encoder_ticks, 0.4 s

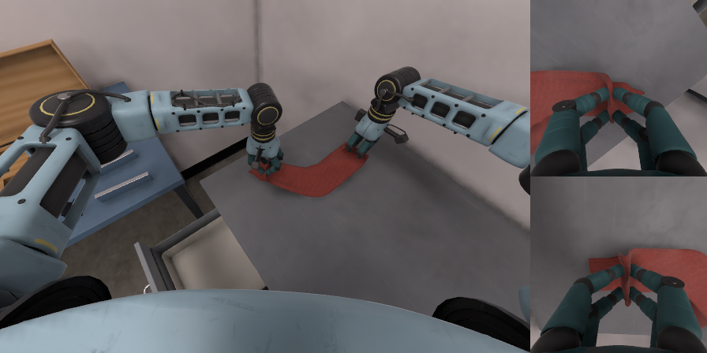R joints 84 45 -97 77 -92 78 79, 550 -270 277, -1 0 -100, -70 72 1, 0, tips 18 1 129, 19 17 129, -19 19 130, -19 3 129. L joints 83 18 -97 86 84 -80 -31, 472 25 276, -1 0 -100, 18 98 0, 0, tips 19 -1 129, 19 -17 129, -19 -18 130, -19 -2 130. Torso joints 720. Base. Head 3 58. Camera 123 2 786, 52 3 -85, 5 -100 0
3003,2555,943,2926,1006,2938,2945,0,18,1,129,19,17,129,-19,19,130,-19,3,129,2989,2256,945,3031,3000,1134,1693,0,19,-1,129,19,-17,129,-19,-18,130,-19,-2,130,720,0,0,2048,2081,2712

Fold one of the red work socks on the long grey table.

2978,2484,945,2812,1007,2916,2904,0,18,24,112,19,-20,106,-19,-19,106,-19,35,99,2967,2236,940,2956,2989,1154,1649,0,19,-24,112,19,19,106,-19,21,105,-19,-37,97,720,0,0,2048,2080,2711
